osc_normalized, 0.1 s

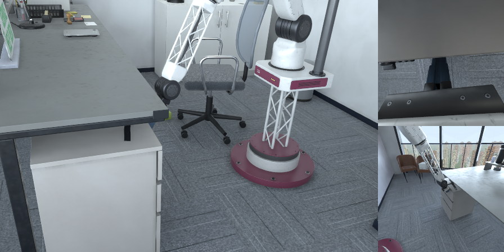R 938 283 557, 50 15 -86, 5 -99 -14, 0. Camera 1307 1660 1273, -34 -83 -45, -93 36 5

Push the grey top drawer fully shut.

[0.005, 0.003, 0.000, 0.000, 0.000, 0.000, 0.99]
